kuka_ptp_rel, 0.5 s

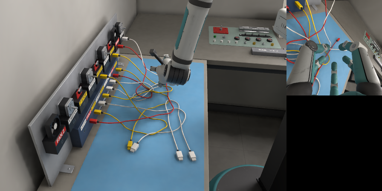R joints 2 63 104 99 -61 90, 503 -228 111, -6 -86 -50, -96 19 -21, 49, tips 0 -32 146, 31 -10 147, 19 26 147, -19 26 147, -31 -10 147. Torso joints 896. Camera 723 708 688, -10 -80 -59, -99 14 -1

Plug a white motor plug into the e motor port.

PTP_REL {A1 17.07, A2 2.73, A3 -12.28, A4 23.94, A5 -2.07, A6 -5.01}
